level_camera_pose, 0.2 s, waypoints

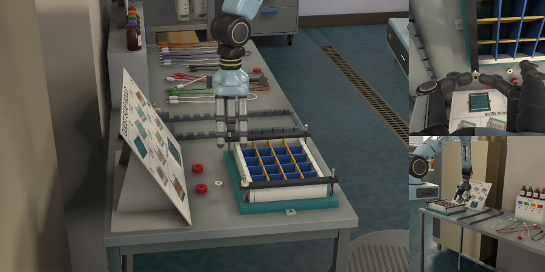R 60 750 1565, 0 100 -6, 1 -6 -100, 11, tips 0 -21 158, 30 99 175, 0 14 161, -30 94 176. Base. Camera 1736, -1 44 90, 100 2 0
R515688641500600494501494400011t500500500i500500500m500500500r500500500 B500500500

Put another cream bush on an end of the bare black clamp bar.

R515688641500600494501494400000t500507497m500489494
